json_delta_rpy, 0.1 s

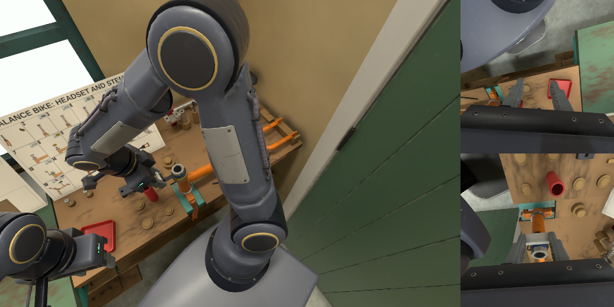R 348 -151 962, -10 -33 -94, 95 -30 0, 39. L 260 69 1020, 0 0 -100, 59 81 0, 45. Base. Camera 16 -55 1512, 34 -43 -83, -78 -62 0

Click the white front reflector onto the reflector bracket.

{"right": {"position": {"x": -0.2, "y": -0.3, "z": -0.7}, "rotation": {"roll": -0.1, "pitch": -0.1, "yaw": 0.5}, "grip": 0.26}}
